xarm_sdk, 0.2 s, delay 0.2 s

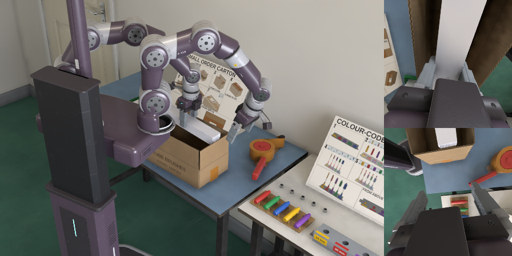R 276 -407 1031, 7 35 -93, 98 -21 -1, 94. L 347 -150 966, 2 9 -100, -98 22 0, 48. Base. Camera -1112 -998 2014, 73 42 -54, 50 -87 0
right.set_servo_cartesian([276.2, -406.9, 1031.5, -179.6, -20.9, 78.0])
right.set_gripper_position(849)
left.set_servo_cartesian([347.0, -150.4, 965.9, -179.8, 5.5, -102.7])
left.set_gripper_position(436)
base.move(0.0, 0.0, 0.0)

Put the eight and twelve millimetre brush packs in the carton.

right.set_servo_cartesian([276.2, -406.3, 1031.7, -179.5, -20.9, 78.0])
left.set_servo_cartesian([357.6, -152.4, 893.8, -173.9, 0.4, -102.7])
left.set_gripper_position(416)
base.move(-0.1, 0.0, 0.0)
